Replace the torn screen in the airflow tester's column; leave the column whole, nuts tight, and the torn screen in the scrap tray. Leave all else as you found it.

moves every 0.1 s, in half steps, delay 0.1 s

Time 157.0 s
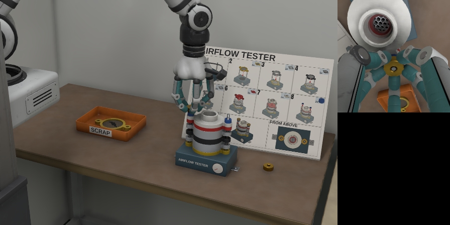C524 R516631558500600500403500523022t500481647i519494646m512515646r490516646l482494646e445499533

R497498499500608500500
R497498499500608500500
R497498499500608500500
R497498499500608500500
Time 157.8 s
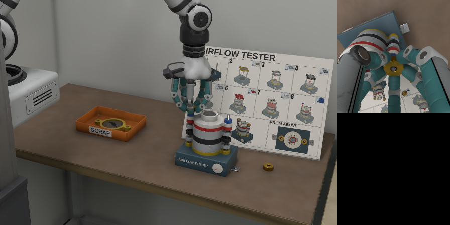C524 R516631558500600500525500597022t500481647i519494646m511515646r490516646l482494647e445499533

R497498499500608500500
R497498499500608500500
R497498499500608500500
R497498499500608500500
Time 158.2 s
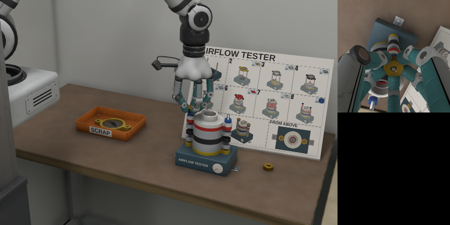C524 R516631558500600500587500550022t500481646i519494646m511515646r489515646l482494647e445499533

R497498499500608500500
R497498499500608500500
R497498499502608499500
R497498499502608499500
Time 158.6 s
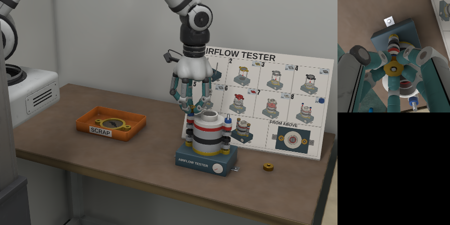C524 R516631558500600500596500473022t500481646i519495646m511515646r489516646l482494647e445499533

R497498499500610500500
R497498499500610500500
R498498501500608500500
R498498501500608500500
